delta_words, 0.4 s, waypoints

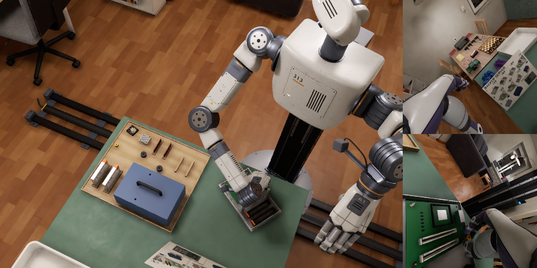R 275 1451 613, 31 95 0, 26 -9 96, 7, tips 14 35 124, 24 57 125, 6 57 125, -10 40 64, -21 39 58. L 336 884 284, 0 100 0, 62 0 79, 96, tips 15 12 123, 21 -106 124, 4 -106 125, -13 -107 122, -28 -104 102. Base. Camera 1487, 2 86 51, 100 -3 0

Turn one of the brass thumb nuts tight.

R left 1 up 1 away 2 cw 42 close 7t502513496i499493498m500492497r500500496l501501497 L left 1 away 1 tipaway 0 B500500500
